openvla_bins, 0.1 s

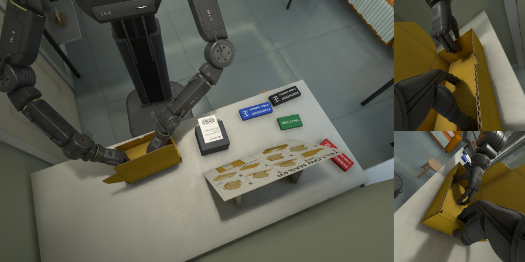R -305 128 958, 1 54 84, 99 -10 5, 5, tips 11 30 103, 18 46 103, 5 50 104, -8 36 46, -18 36 42. L -173 88 1011, -1 41 91, 59 -73 33, 81, tips 14 9 102, 20 -88 105, 6 -90 105, -8 -34 56, -18 -33 50. Base. Camera 1740, 0 -39 -92

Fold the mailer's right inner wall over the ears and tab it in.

128 128 127 128 128 128 17 128 127 129 128 129 127 128 129 128 128 128 128 128 128 128 128 128 128 128 128 128 222 128 128 128 128 128 128 128 128 128 128 128 128 128 128 128 128 128 128
